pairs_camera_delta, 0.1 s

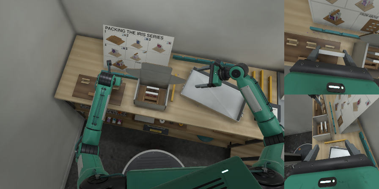R 306 -90 1111, -70 9 70, 20 -93 31, 90. L -168 -84 1234, 5 -5 100, 98 19 -4, 76. Base. Camera 1270, 2 -33 -94

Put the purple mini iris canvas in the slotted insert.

R: position x=+0 y=+0 z=+0 | L: position x=+21 y=-4 z=-36 rotation rx=-0.2 ry=+0.1 rz=+0.0 grip=-4 | base forward=+0 left=+0 turn_left=+0.0
